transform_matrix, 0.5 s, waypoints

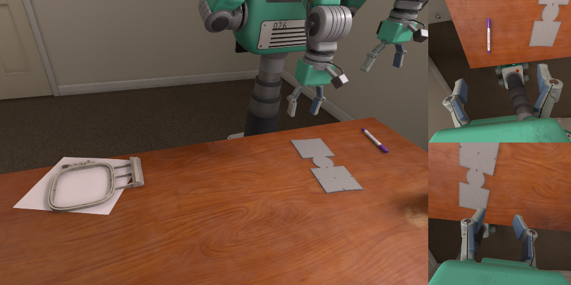R 483 -224 165, -1 -1 -100, -17 -99 1, 54. L 448 69 236, 0 0 -100, 0 -100 0, 116. Camera 969 -706 504, -74 34 -58, 39 92 5
right matrix: 0.985 -0.172 -0.010 0.483 -0.172 -0.985 -0.005 -0.224 -0.009 0.007 -1.000 0.165; gripper: 0.054
left matrix: 1.000 0.000 0.000 0.448 0.000 -1.000 0.002 0.069 0.000 -0.002 -1.000 0.236; gripper: 0.116

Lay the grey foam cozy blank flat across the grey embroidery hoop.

right matrix: 0.973 -0.232 -0.003 0.532 -0.232 -0.973 -0.002 -0.141 -0.002 0.002 -1.000 0.107
left matrix: 1.000 0.000 0.000 0.449 0.000 -1.000 0.001 0.070 0.000 -0.001 -1.000 0.236
